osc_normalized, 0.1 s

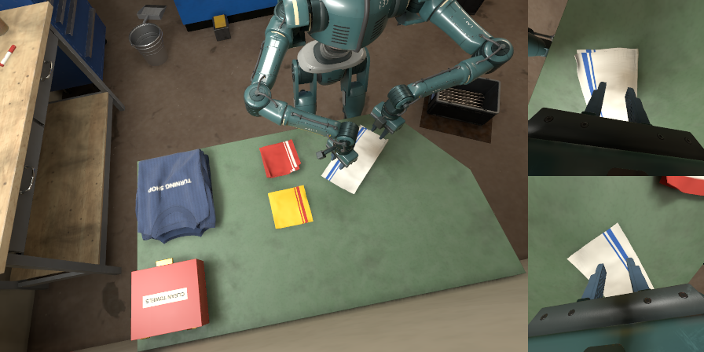R 473 -121 894, 0 4 -100, -91 -43 -1, 36. L 382 66 895, 1 -4 -100, 90 43 0, 34. Base. Camera 875 -401 1843, -39 -1 -92, 17 98 -8

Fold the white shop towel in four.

[-0.046, -0.002, -0.001, 0.013, 0.009, -0.117, 0.34, 0.051, 0.009, -0.001, -0.001, -0.006, -0.112, 0.31, 0.000, 0.000, 0.000]
